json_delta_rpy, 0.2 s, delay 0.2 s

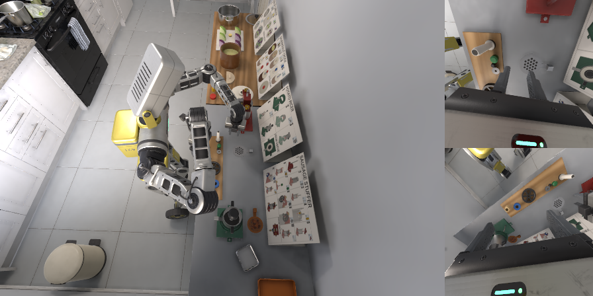R 261 -120 380, 0 1 -100, 50 87 0, 110. L 454 72 151, 0 0 -100, 95 -32 0, 36. Base. Camera 278 -566 1161, 8 47 -88, 99 -11 3

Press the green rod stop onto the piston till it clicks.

{"left": {"position": {"x": -32.4, "y": -0.6, "z": -24.2}, "rotation": {"roll": -0.4, "pitch": 0.1, "yaw": 7.9}}}
